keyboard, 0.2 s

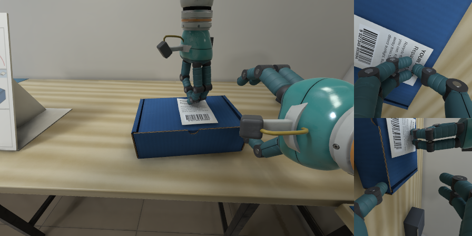R 128 127 215, -10 38 92, -3 -93 37, 79, tips 0 -49 146, 12 48 147, -12 48 147. L 39 158 327, 1 100 0, -43 0 90, 0, tips 0 8 143, 12 -10 145, -12 -9 145. Base. Head 0 34. Camera 1048, 0 56 83, 100 0 0

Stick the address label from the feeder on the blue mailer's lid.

R> d9 r2 w3 L> z8
